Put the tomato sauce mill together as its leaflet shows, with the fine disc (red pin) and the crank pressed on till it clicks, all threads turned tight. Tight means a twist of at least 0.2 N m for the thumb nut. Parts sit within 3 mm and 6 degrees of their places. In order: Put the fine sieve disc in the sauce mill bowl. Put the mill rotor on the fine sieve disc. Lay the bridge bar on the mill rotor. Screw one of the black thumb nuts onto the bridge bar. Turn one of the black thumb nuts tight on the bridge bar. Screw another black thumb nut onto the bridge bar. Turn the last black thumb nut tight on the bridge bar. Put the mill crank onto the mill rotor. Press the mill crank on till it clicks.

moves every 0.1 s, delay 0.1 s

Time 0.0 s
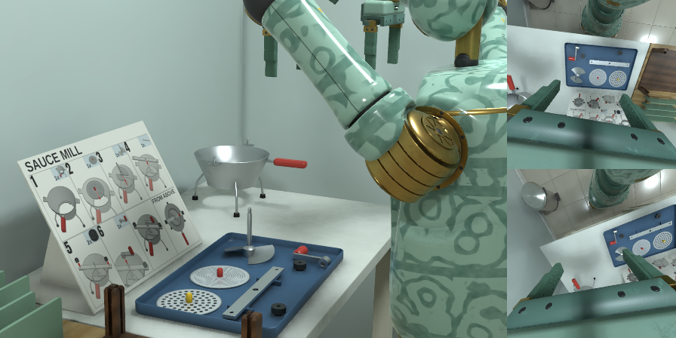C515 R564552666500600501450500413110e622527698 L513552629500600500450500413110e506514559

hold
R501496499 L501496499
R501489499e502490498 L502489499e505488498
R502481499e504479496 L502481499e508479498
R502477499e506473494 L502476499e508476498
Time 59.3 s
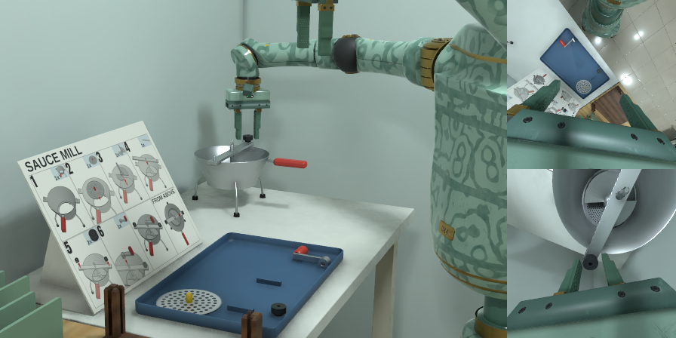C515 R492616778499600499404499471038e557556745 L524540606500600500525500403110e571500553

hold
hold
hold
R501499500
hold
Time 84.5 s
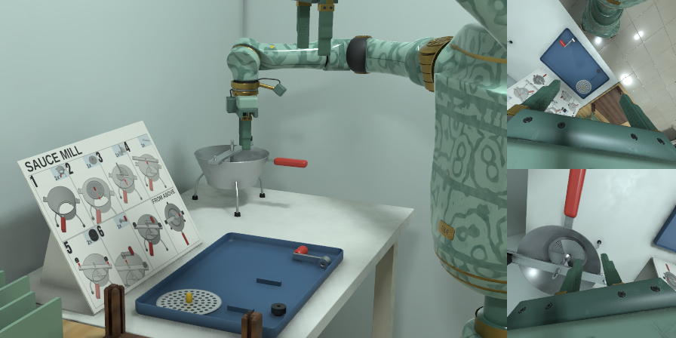C515 R492612729500600499524499403035e562557748 L524540606500600500525500403110e571500553

R501503449500482500500
R501503448499482500500e483502490
R502504449499482500500
R503504449500482500500
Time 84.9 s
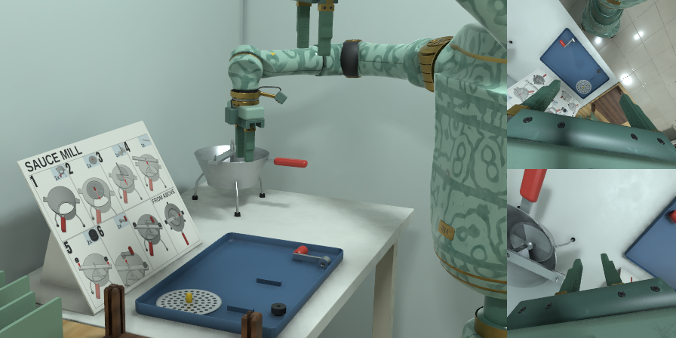C515 R493614706499600500550500413035e555558743 L524540606500600500525500403110e571500553

R504504449500482499500
R504504450499483499500
R504505449499483500500
R504505450500482500500
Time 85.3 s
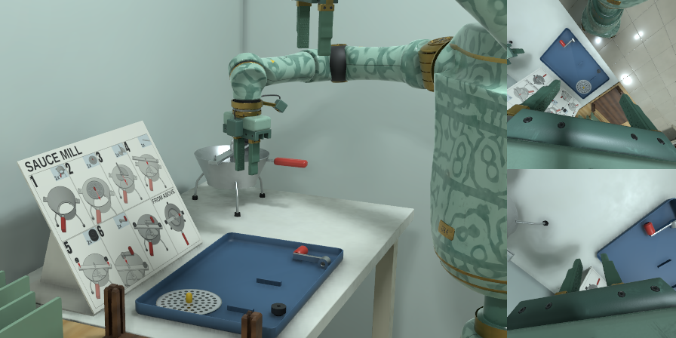C515 R495616681500600500574500433035e545562735 L524540606500600500525500403110e571500553

R504504450500482500500
R505504449499482500500
R506505451499483500500
R507506450500482500500
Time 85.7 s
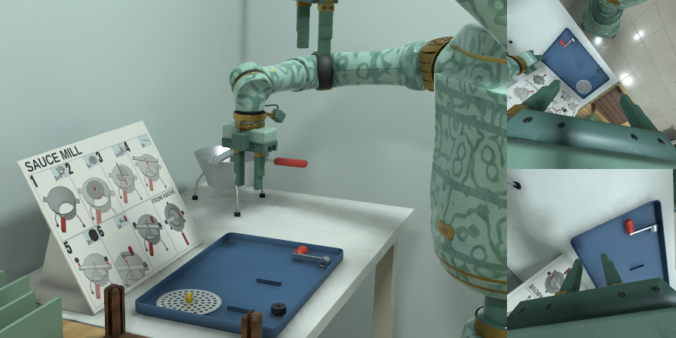C515 R498619659500600500589500455035e535564722 L524540606500600500525500403110e571500553

R507506449500482500500
R507506450499483500500
R507506450499483501500
R508506451499482501500e485500460
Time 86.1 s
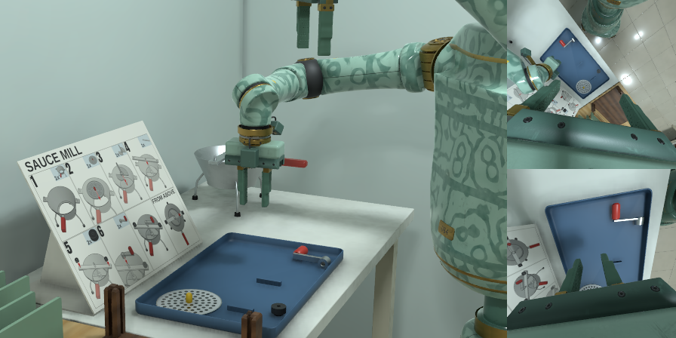C515 R501622637500600500598500481035e527567706 L524540606500600500525500403110e571500553

R509506450500482500500
R508507450500482500500
R509508451499482500500
R510509451499483500500
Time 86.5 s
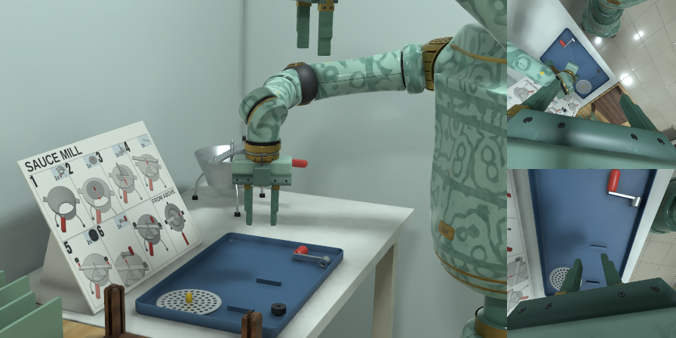C515 R505625615500600500600500509035e522567686 L524540606500600500525500403110e571500553

R510510452499483500500
R510512452499482501500
R509513453499483501500
R508515460499483500500
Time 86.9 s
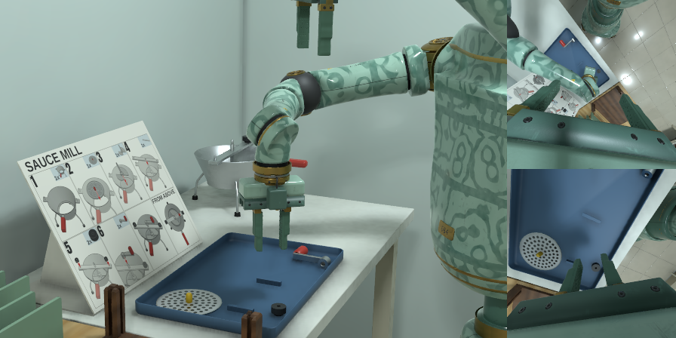C515 R510629596500600500595500532035e523569665 L524540606500600500525500403110e571500554

R507516470500483500500
R505516481500485501500
R502514491499489501500
R500510498499494500500
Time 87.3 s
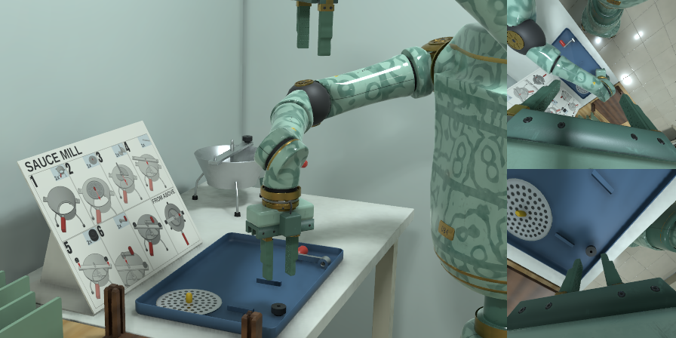C515 R512636584500600500585500553035e527572655 L524540606500600500525500403110e571500553

R500507500
R500504501
R500502500
hold
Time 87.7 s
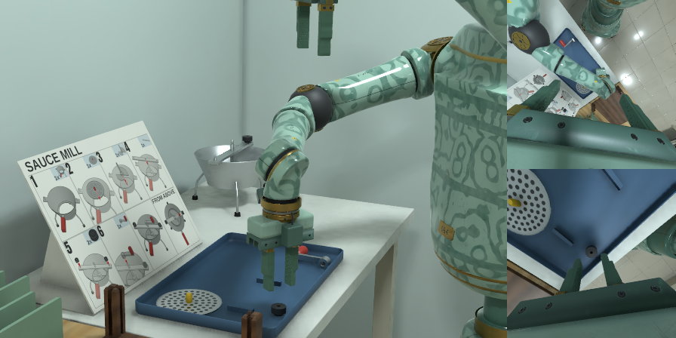C515 R512639584500600500583500556035e527573655 L524540606500600500525500403110e571500553

hold
hold
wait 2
R494506496
R488512493
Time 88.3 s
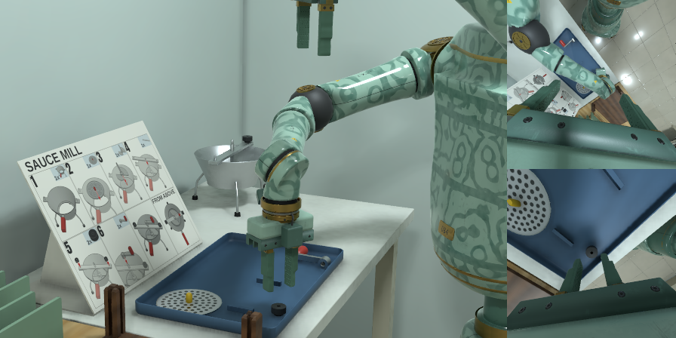C515 R511641583500600500583500556035e528574654 L524539606500600500525500403110e571500553

R490513493
R494512495
R497509498
R499505500
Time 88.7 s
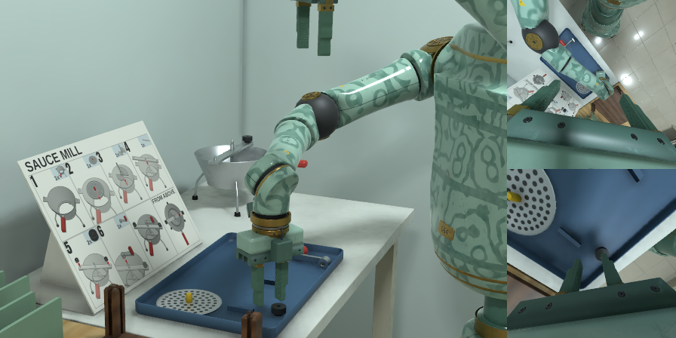C515 R508646581501600500583500556035e530576649 L524540606500600500525500403110e571500553

R500503500
R501502500
hold
hold
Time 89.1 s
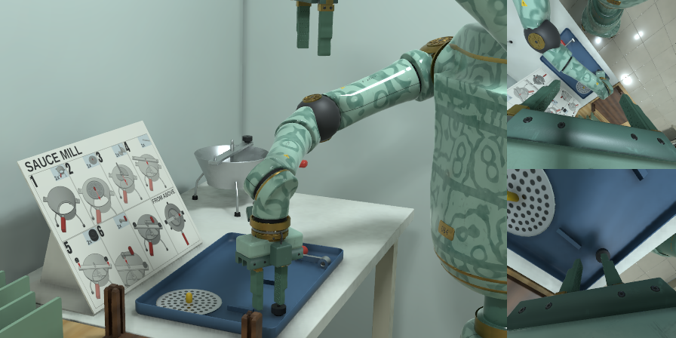C515 R508647581500600500583500556035e530577649 L524540606500600500525500403110e571500553

hold
R500501500
R500502500499501500500
R500503499
R500503500
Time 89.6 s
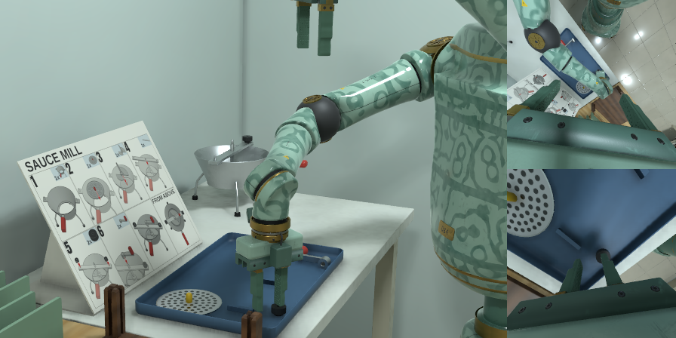C515 R508648581500600499583500555035e531578649 L524540606500600500525500403110e571500553

R500503500
R500504500
R501499500
hold
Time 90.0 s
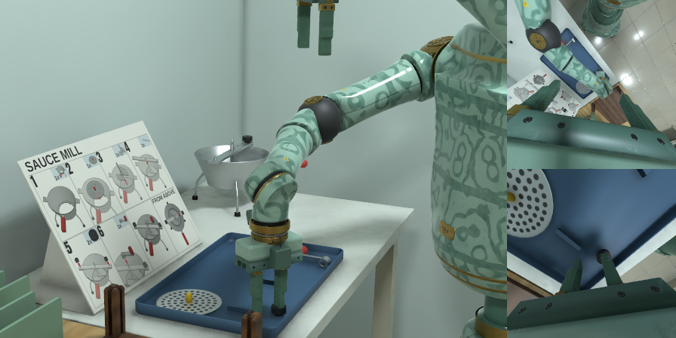C515 R508648581500600499583500555035e531578649 L524540606500600500525500403110e571500553

R499500500
hold
hold
hold
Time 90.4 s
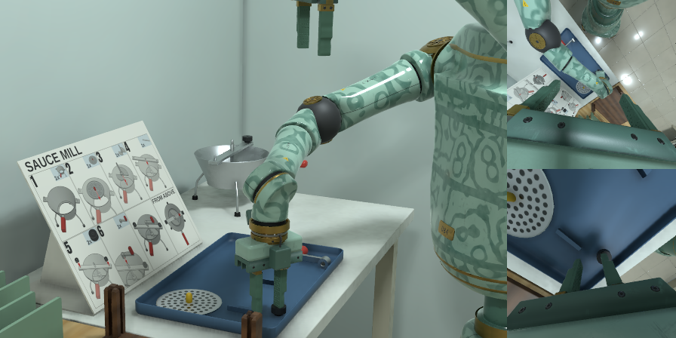C515 R508648581500600499583500555035e531578649 L524540606500600500525500403110e571500553

hold
R501500500
R500501500501499500500
R498501498
R496501497
R495501497
R496501498
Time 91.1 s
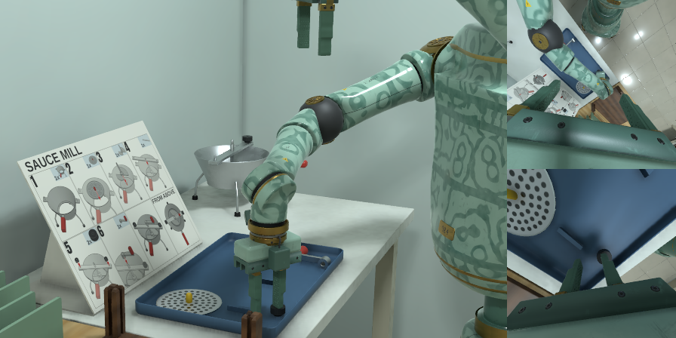C515 R506648580501600500583499556035e532577646 L524539606500600500525500403110e571500553

R498501499
hold
hold
R500495500499498501506
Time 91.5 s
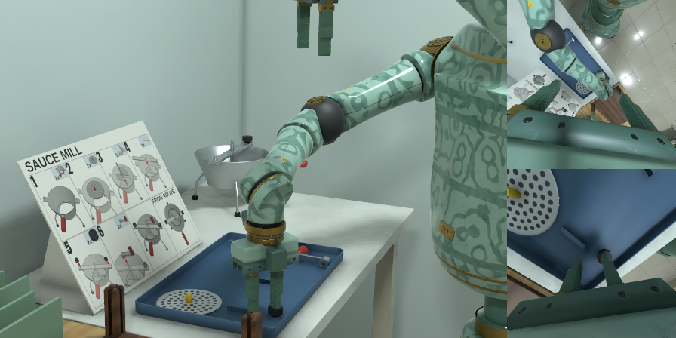C515 R506648579501600500583499556035e532577645 L524540606500600500525500403110e571500553

R501488501499495501500
R504481504500490500500
R509479506500486500500
R510481507500484500500
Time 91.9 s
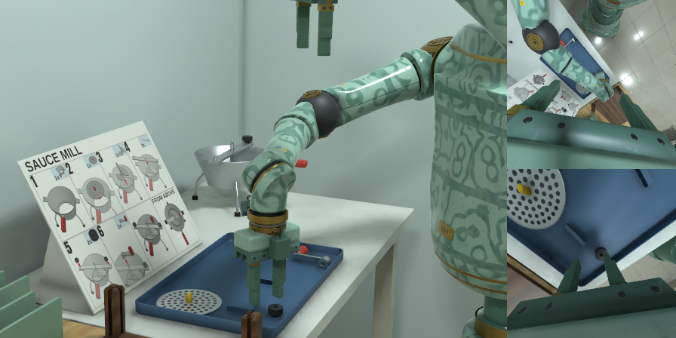C515 R508640581500600499572501569041e529573650 L524539606500600500525500403110e571500553

R509486507500484500500
R506493504500488500500
R503500501500493500500
R501503500
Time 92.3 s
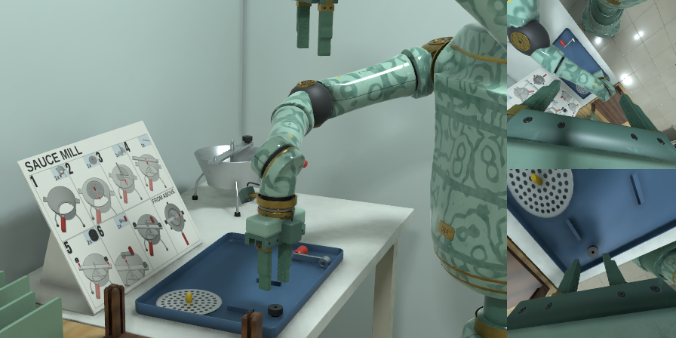C515 R510638583499600499561501579041e527571654 L524540606500600500525500403110e571500553

R501504500
hold
R500502500
R500501500
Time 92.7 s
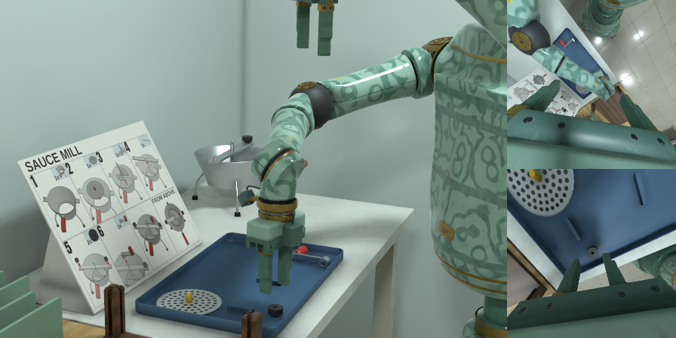C515 R510640583500600499561501580041e527572653 L524540606500600500525500403110e571500553

hold
hold
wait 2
R502508501
R503516501500500499500
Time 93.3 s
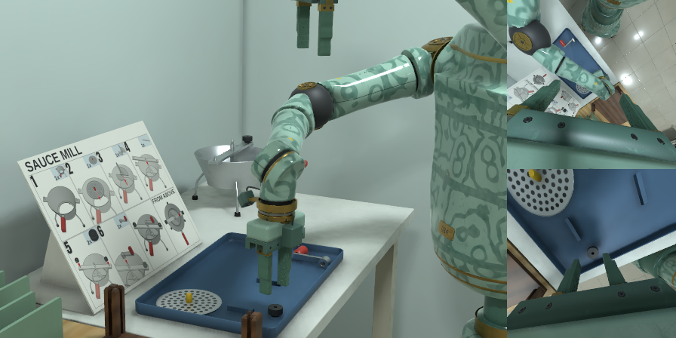C515 R510641583500600499561501580041e527573653 L524539606500600500525500403110e571500553

R503519500
R501519500
R501515500
R501508500
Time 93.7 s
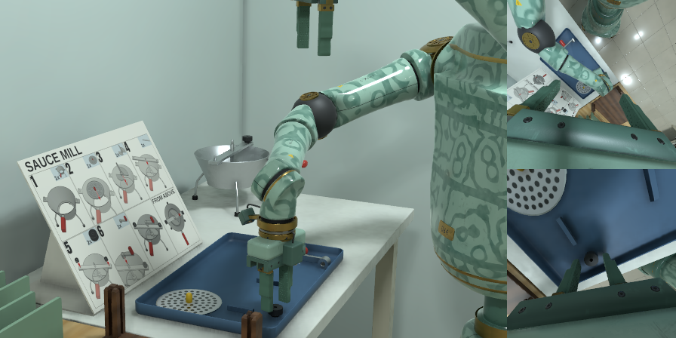C515 R511649583501600499561501580041e529577652 L524540606500600500525500403110e571500553

R500505500
R500503500
hold
hold
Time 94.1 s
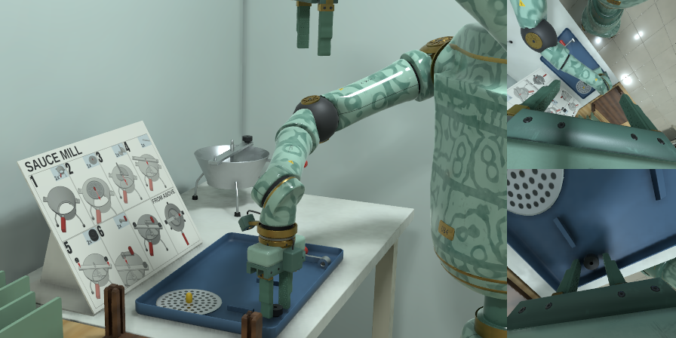C515 R511651583501600499561501579041e530578652 L524540606500600500525500403110e571500553

R500499500501500500460
hold
hold
hold
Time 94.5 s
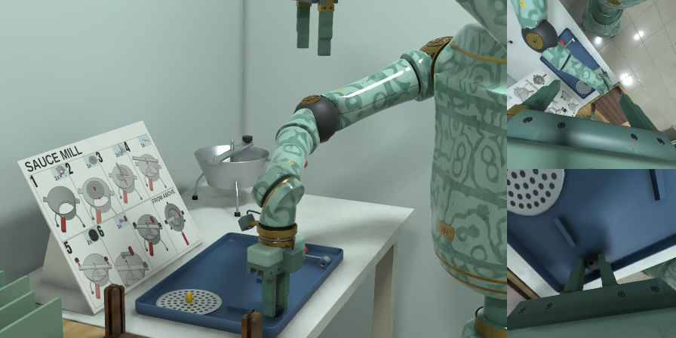C515 R511651583501600500561500580025e530578651 L524540606500600500525500403110e571500553

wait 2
R501492501499498500500
R500484504499495500500
R497478514500491500500
R495476525501487500500
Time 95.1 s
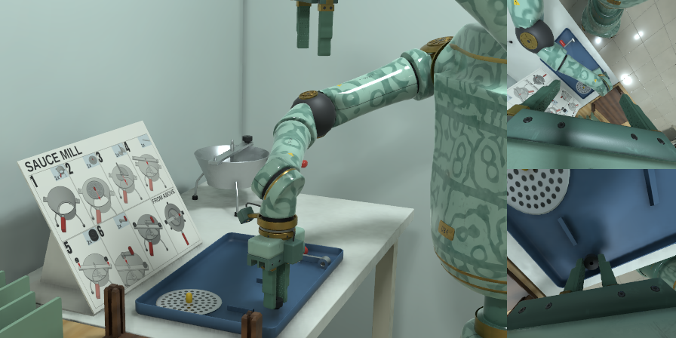C515 R510645586500600499554501584025e527574656 L524540606500600500525500403110e571500553

R492475535500483500500
R490476543500481499500
R490478548501480499500
R490480550501478500500
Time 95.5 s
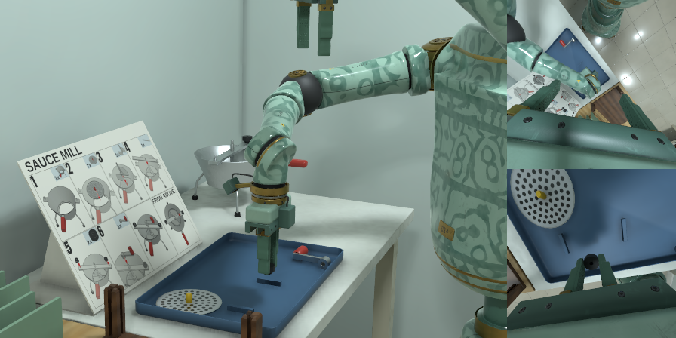C515 R506635603500600499529501596025e522566674 L524540606500600500525500403110e571500553

R489481550501477500500
R489482549501476499500
R489484550501475499500
R489484550500474500500
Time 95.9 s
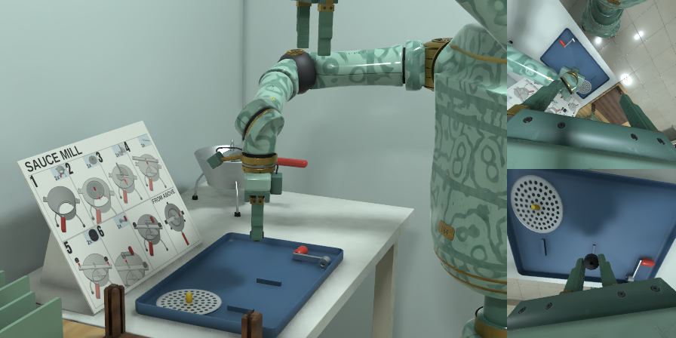C515 R500626627499600499488501599025e522557693 L524540606500600500525500403110e571500553

R489485550500473500500
R489485550501472499500
R488486551501472499500
R488486550500472500500
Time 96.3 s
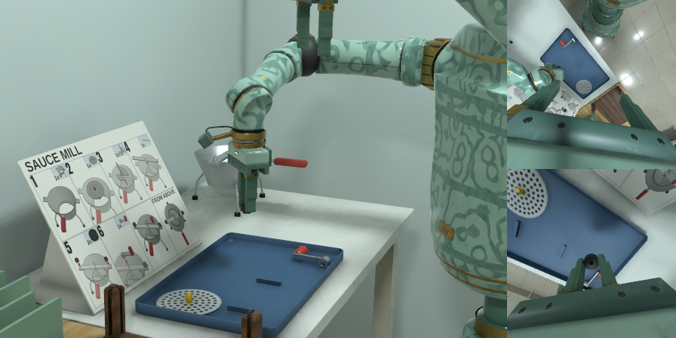C515 R494620649500600499448501585025e528551711 L524540606500600500525500403110e571500553

R489486550500471500500
R489486550501472500500
R489487550501472500500
R489487550500472500500
